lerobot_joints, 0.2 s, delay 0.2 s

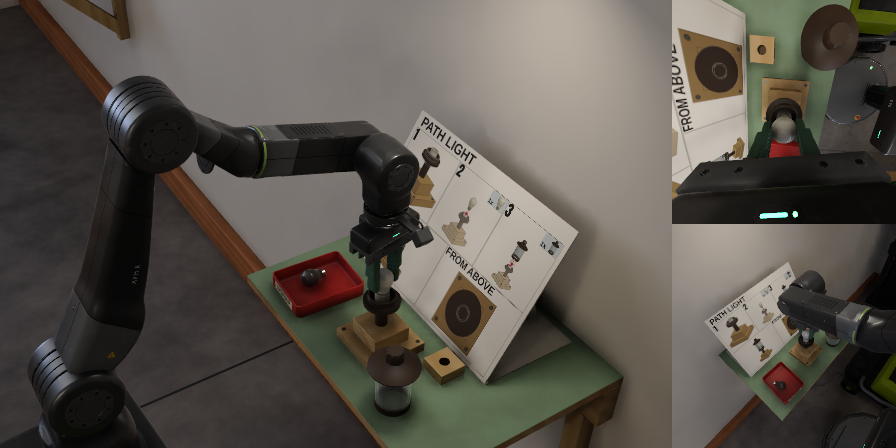R joints 4 29 76 0 74 -100, 556 -102 151, 0 0 -100, -99 -11 0, 33. Torso joints 401. Camera -167 -991 1167, 45 64 -62, 82 -58 0
{"j1.pos": 4.2, "j2.pos": 29.4, "j3.pos": 76.3, "j4.pos": -0.1, "j5.pos": 74.1, "j6.pos": -100.5, "grip.pos": 30, "t1.pos": 400.5}

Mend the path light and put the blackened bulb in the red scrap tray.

{"j1.pos": 4.1, "j2.pos": 29.5, "j3.pos": 76.3, "j4.pos": -0.2, "j5.pos": 74.1, "j6.pos": -50.0, "grip.pos": 22, "t1.pos": 400.5}
